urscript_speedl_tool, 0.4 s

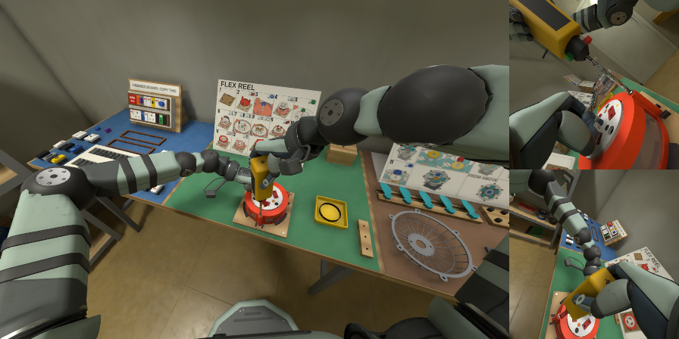R 15 278 241, -18 97 -13, -62 -1 79, 33, tips 24 20 104, 15 68 105, 1 64 105, -12 61 101. L 33 447 316, 50 86 -10, -84 51 19, 0, tips 18 -37 68, 14 -42 105, 5 -36 62, -9 -34 56. Base. Camera 521, 0 72 69, 100 0 0

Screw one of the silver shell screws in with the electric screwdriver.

speedl(in_tool([0.001, -0.001, 0.000, 0.00, 0.00, 0.00]), a=5) # right
rq_move(203) # right
set_thumb([-0.011, -0.004, 0.003]) # right
set_index([0.000, 0.000, 0.000]) # right
set_middle([0.000, 0.000, 0.000]) # right
set_ring([0.004, -0.003, 0.000]) # right
speedl(in_tool([0.001, -0.001, 0.000, 0.00, 0.00, 0.00]), a=5) # left
rq_move(255) # left
set_thumb([0.000, 0.000, 0.000]) # left
set_index([-0.002, -0.001, 0.000]) # left
set_middle([0.000, 0.000, 0.000]) # left
set_ring([0.000, 0.000, 0.000]) # left
set_base([0.000, 0.000, 0.000])
